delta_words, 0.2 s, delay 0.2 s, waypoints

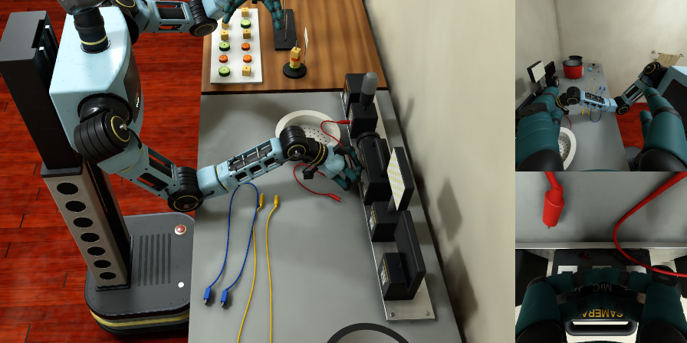R 267 1064 873, 82 57 3, -4 0 100, 0, tips 19 -4 103, 19 6 106, -19 5 106, -19 -5 106. L -14 743 1112, -8 22 -97, -99 -11 6, 112, tips 19 66 131, 19 -66 131, -19 -66 131, -19 66 131. Base. Camera 1981, 0 77 64, 100 0 0

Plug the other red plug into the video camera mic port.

R left 20 up 6 near 5 tipaway 1 cw 4 tipleft 2 open 27t500481505i500517504m500519503r500481503 L left 1 tipaway 0 B500500500
